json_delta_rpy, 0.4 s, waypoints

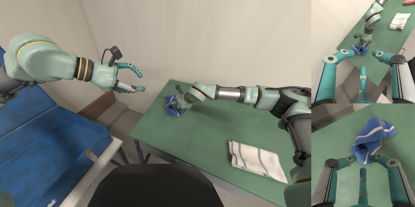R 599 -143 910, 51 19 -84, 10 -98 -16, 35, tips 0 -26 147, 22 13 146, -22 13 147. L 441 68 1170, 42 -74 -53, -86 -52 4, 50, tips 0 33 147, 28 -16 147, -28 -16 147. Base. Head 0 42. Camera 109 0 1375, 74 0 -67, 0 -100 0

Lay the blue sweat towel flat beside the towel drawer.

{"right": {"position": {"x": 10.6, "y": 44.1, "z": -9.3}, "rotation": {"roll": 0.8, "pitch": -9.5, "yaw": -16.5}, "thumb": {"thumb_x": 0.0, "thumb_y": -0.2, "thumb_z": 0.1}, "index": {"index_x": 0.3, "index_y": 0.1, "index_z": 0.1}, "middle": {"middle_x": -0.4, "middle_y": 0.0, "middle_z": 0.0}}, "left": {"position": {"x": 0.0, "y": 0.7, "z": -0.1}, "index": {"index_x": 0.1, "index_y": 0.0, "index_z": -0.1}, "middle": {"middle_x": -0.1, "middle_y": 0.0, "middle_z": -0.1}}, "base": {"forward": -0.1, "left": -0.1, "turn_left": 0.0}}
